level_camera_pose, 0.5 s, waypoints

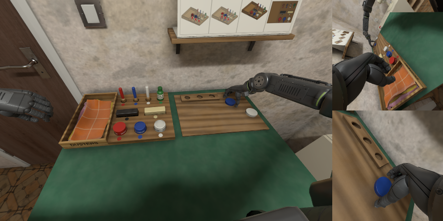R 347 475 533, 0 100 0, -40 1 91, 73, tips 13 -3 105, 17 82 105, 3 82 105, -11 82 102, -23 81 89. L -374 296 253, -4 96 28, -99 -1 -11, 19, tips 16 -28 105, 18 -60 105, 3 -60 105, -10 -61 102, -23 -62 92. Base. Head -12 46. Camera 1297, 0 72 69, 100 0 0
R587619383500600500460501591073t500500500i500500500m500500500r500500500l500500500 L407574313496596528401499489019t500500500i500500500m500500500r500500500l500500500 B500500500 E500500

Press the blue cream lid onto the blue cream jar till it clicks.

R587620383500600500460501591073m501500501l500501500 L407574313496596528401499489018
